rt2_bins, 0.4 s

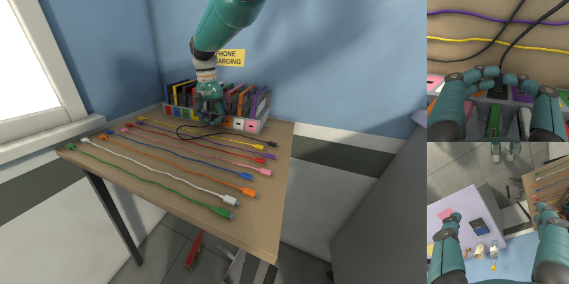R 361 -92 447, 0 0 -100, 0 100 0, 126, tips 0 -75 146, 12 74 147, -12 74 147. L 520 431 24, 9 -5 -99, -36 93 -8, 7, tips 0 16 130, 12 -5 132, -12 -12 131. Base. Head 46 31. Camera 171 65 254, 60 62 -52, 72 -70 0

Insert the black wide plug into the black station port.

0 128 128 128 128 128 128 0 128 128 128 128 128 128 128 128 128 134 130 128 128 126 130 255 128 127 127 128 128 128 128 129 128 128 128 128 128 128
